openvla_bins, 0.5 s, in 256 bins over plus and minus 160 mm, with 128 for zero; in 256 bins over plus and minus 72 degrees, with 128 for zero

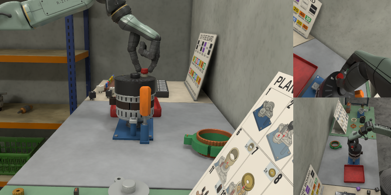R -6 -96 882, -2 97 25, 100 3 -4, 8, tips 20 37 148, 21 75 150, 8 54 76, -13 51 68. Base. Camera 323, 2 -97 -25

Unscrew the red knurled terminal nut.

127 127 129 128 120 127 0 128 128 128 128 128 128 128 128 128 128 128 128 128 128 128
